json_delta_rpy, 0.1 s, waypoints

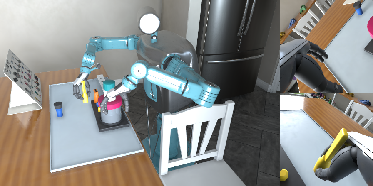R 560 -7 106, -13 33 -94, 93 36 0, 26, tips 15 23 124, 21 65 125, 4 64 125. L 481 362 218, -1 0 -100, -96 30 1, 74, tips 15 -2 125, 21 -91 126, 4 -91 125. Base. Camera 728 1234 804, -33 -81 -49, -92 38 0

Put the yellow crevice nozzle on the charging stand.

{"right": {"position": {"x": -12.5, "y": 10.5, "z": 2.0}, "rotation": {"roll": 0.0, "pitch": 0.0, "yaw": 9.5}, "grip": 0.11, "thumb": {"thumb_x": 1.0, "thumb_y": 12.0, "thumb_z": -2.0}, "index": {"index_x": -1.0, "index_y": -6.0, "index_z": -1.0}, "middle": {"middle_x": 0.5, "middle_y": -2.6, "middle_z": -0.7}}, "left": {"position": {"x": -0.5, "y": -0.1, "z": -0.3}, "grip": 0.78, "thumb": {"thumb_x": 0.1, "thumb_y": 0.7, "thumb_z": 0.0}, "index": {"index_x": 0.9, "index_y": 0.0, "index_z": 0.0}, "middle": {"middle_x": 0.0, "middle_y": -0.2, "middle_z": 0.0}}, "base": {"forward": 0.5, "left": 0.1, "turn_left": 0.0}}
